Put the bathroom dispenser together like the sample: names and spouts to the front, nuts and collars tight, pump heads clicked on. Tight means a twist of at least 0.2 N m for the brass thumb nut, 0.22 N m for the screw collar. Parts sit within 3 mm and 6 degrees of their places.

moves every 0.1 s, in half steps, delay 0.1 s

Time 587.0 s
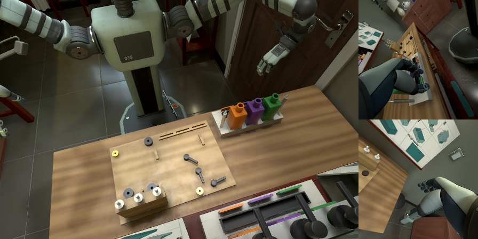C558 R398595316500600500498500400081t513490603i518589604m503590605r489590602e365562395 L587648403499600500584500554026t513480605i520442606m505441606r492466555e568590456

L491546521519500500500e500496488
L489568528527502503500r500500501e498494482
L485582538533502505500e499496476
L483592548536504504500e504508472
L478592555534506503500
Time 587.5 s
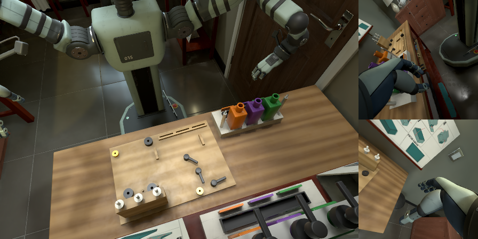C558 R398595316500600500498500400081t513490603i518589604m503590605r489590602e365562395 L585664411497597522585491552025t513480605i520442606m505442605r492466556e568590451

L475594560531506504500
L473588564528508504500
L471584567526512505500
L467582569522514507500
L462582569517516506500
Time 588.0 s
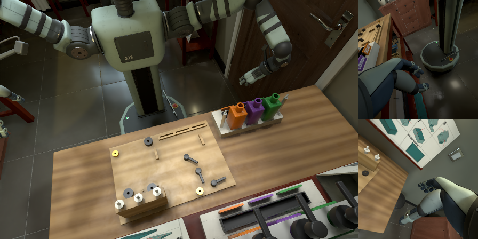C558 R398595317500600500498500400081t513490603i518589604m503590605r489590602e365562395 L578688428496588548589482541025t513480605i520442606m505442605r492466556e571599446

L459582566512518508500
L456582564507520507500e512548503
L451582557500522507500
L445584548495524508500
L439586539489524510500
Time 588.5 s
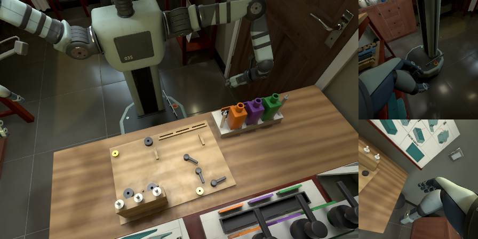C558 R398595317500600500498500400081t513490603i518589604m503590605r489590602e365562395 L567710444500584554596486523025t513480605i520442606m505442605r492466556e574611446

L435586534486522510500
L430584531482520510500
L428582530480516509500
L427578528478512507500
L424576529478508505500
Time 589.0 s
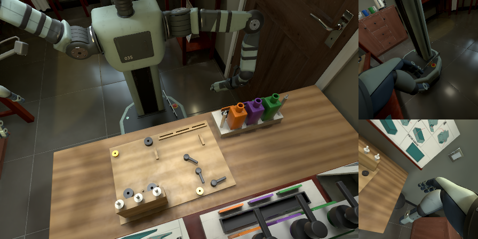C558 R398595316500600500498500400081t513490603i518589604m503590605r489590602e365562395 L552731451501590544600495507025t513480605i520442606m505442605r492466556e575622444

L420574531478504505500
L419572533478500505500
L416568534476496504500
L413564534476490501500
L409560536477484499500
